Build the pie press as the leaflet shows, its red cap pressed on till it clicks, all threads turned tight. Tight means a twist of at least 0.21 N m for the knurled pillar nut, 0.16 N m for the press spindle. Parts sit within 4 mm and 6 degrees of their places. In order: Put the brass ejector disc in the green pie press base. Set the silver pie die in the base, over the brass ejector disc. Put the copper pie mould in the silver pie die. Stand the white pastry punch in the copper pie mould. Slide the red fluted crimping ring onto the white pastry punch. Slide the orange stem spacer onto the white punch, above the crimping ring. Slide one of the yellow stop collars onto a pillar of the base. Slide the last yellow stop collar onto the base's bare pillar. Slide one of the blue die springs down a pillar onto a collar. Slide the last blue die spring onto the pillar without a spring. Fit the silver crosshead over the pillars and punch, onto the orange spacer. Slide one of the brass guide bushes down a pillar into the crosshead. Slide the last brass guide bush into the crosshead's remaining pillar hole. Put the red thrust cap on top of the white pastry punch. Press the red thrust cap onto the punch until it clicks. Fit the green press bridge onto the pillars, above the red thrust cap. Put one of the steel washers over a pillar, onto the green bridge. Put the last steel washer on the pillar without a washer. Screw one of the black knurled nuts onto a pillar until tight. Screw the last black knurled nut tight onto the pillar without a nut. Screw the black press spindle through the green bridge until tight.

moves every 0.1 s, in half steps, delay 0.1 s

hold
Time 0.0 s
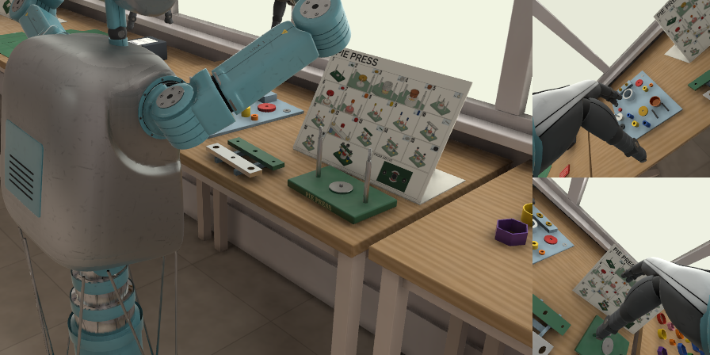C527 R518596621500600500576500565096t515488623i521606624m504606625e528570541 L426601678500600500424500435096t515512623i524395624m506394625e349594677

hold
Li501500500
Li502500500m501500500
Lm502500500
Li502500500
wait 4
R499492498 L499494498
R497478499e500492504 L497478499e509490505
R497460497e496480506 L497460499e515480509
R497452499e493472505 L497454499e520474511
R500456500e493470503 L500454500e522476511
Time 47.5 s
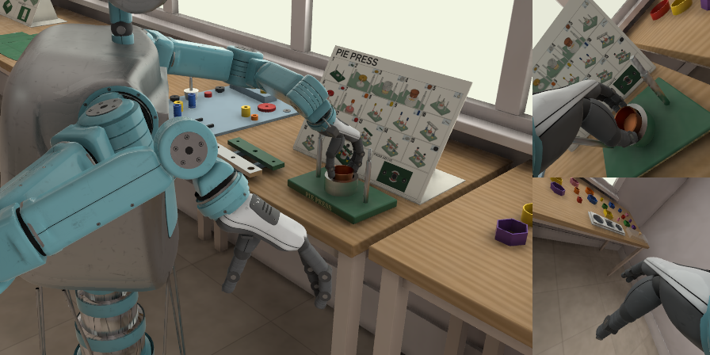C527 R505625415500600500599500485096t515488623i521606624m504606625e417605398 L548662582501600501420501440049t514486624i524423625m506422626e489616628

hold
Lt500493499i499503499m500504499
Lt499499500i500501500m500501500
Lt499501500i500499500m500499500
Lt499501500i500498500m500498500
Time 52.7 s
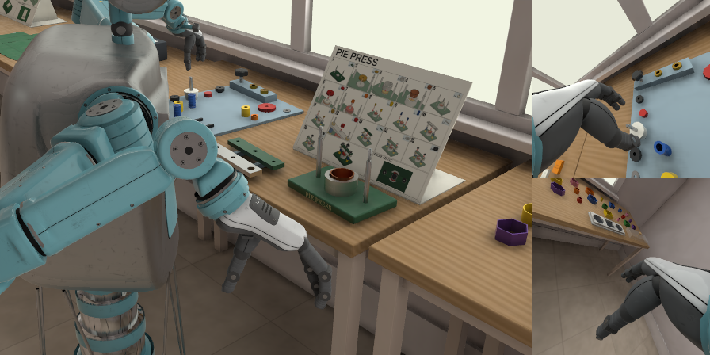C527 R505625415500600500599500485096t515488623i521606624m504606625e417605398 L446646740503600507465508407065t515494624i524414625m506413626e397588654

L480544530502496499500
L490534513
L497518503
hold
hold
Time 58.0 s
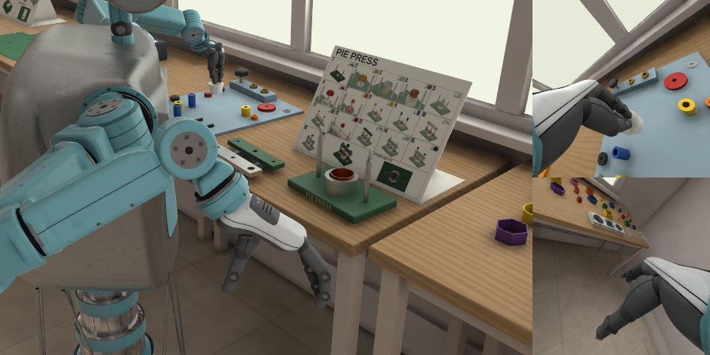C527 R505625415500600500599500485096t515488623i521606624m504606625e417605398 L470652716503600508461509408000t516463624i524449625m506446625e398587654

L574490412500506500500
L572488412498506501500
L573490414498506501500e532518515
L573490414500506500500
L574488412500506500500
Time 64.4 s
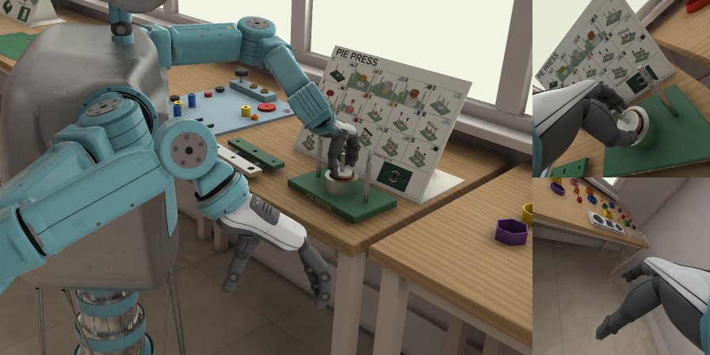C527 R505625415500600500599500485096t515488623i521606624m504606625e417605398 L548660581508599508439511422060t515495623i524421625m506421625e496598621

Lt500497501
Lt500494501
Lm500499500
hold
L500498500
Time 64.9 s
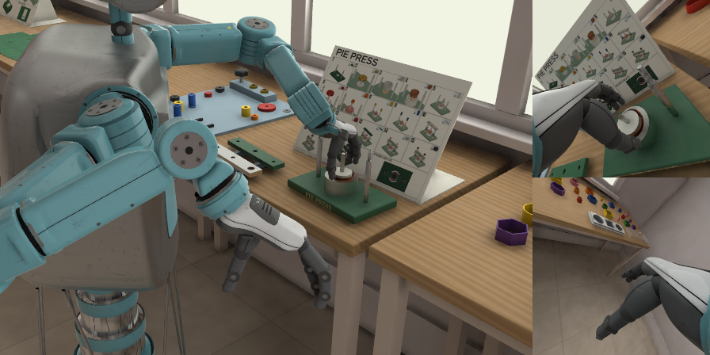C527 R505625415500600500599500485096t515488623i521606624m504606625e417605398 L548660581508599508439511422071t515496624i524411625m506411625e496598621

L500494500
L500480500
L500462500e499474503
L499436503e495460509
L497412508e491442510
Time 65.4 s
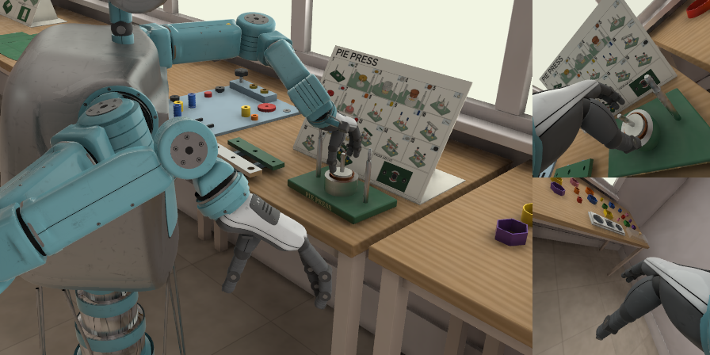C527 R505625415500600500599500485096t515488623i521606624m504606625e417605398 L548654581508599508439511422070t515496624i524411625m506411625e496596622

L489412522e482434520
L482428542500498500500e469442536
L471452568499498503500e454468557
L461472589e438486575
L455496602499498503500e424502585
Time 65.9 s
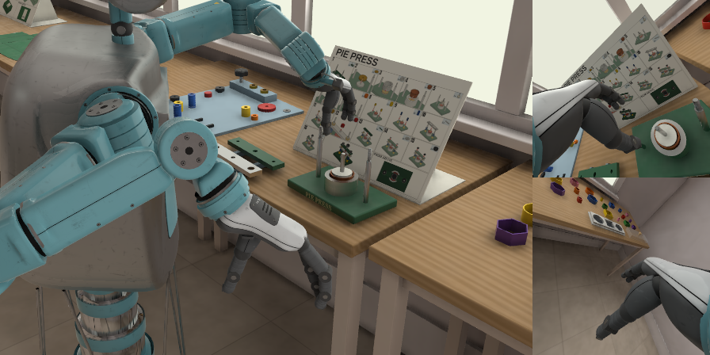C527 R505625415500600500599500485096t515488623i521606624m504606625e417605398 L542636595508599507439510421070t515496624i524411625m506411625e486582634

L454510605498498501500e417510579
L456520604e410518575
L456522604499498503500e408522565
L456524604e403526559
L456524604499498503500
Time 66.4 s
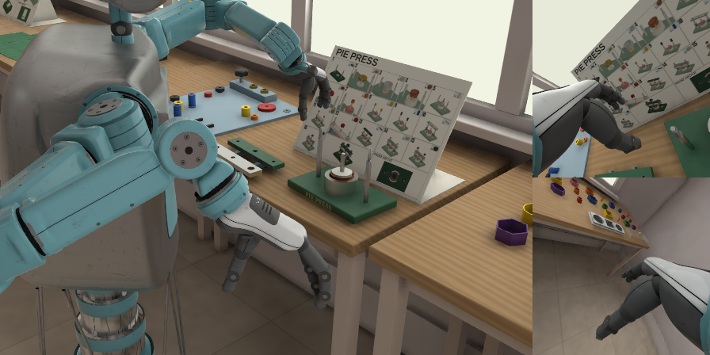C527 R505625415500600500599500485096t515488623i521606624m504606625e417605398 L530640623506600506440508420070t515496624i524411625m506411625e462587653

L458522605
L458520605499498503500
L459522607
L459524607498498501500
L459524607498498501500
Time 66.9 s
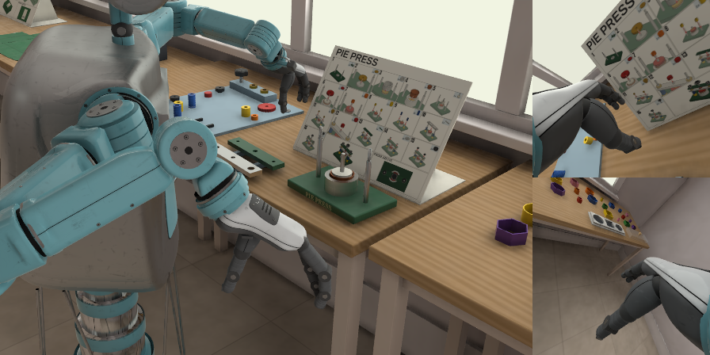C527 R505625415500600500599500485096t515488623i521606624m504606625e417605398 L520646651504600504441506419070t515496624i524411625m506411625e436594661

L461522606498498501500
L464522607499498503500
L466522607
L466522609498498501500
L469522610498498501500
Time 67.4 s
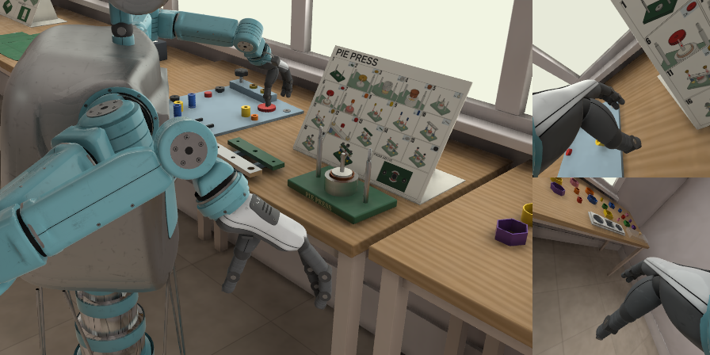C527 R505625415500600500599500485096t515488623i521606624m504606625e417605398 L511651676503600503442504419070t515496624i524411625m506411625e423597661

L471522609
L473524610
L478526610499498503500
L484530610
L494538602
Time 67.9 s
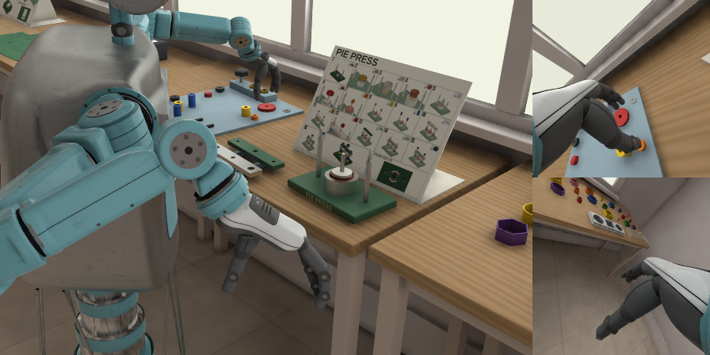C527 R505625415500600500599500485096t515488623i521606624m504606625e417605398 L504658706501600501443501418070t515496624i524411625m506411625e420597661

L500546591500498500500
L504546563e559502502
L505542535e545500499
L505528513
hold
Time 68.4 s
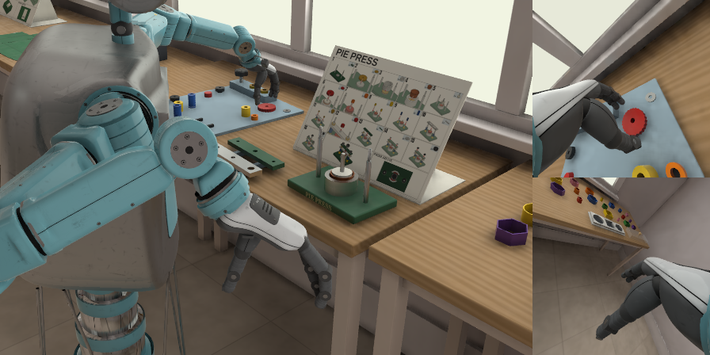C527 R505625415500600500599500485096t515488623i521606624m504606625e417605398 L504669723501600500444501417070t515496624i524411625m506411625e434598661

hold
hold
L500500500
L503504501
L504508500
L504510500500502500500
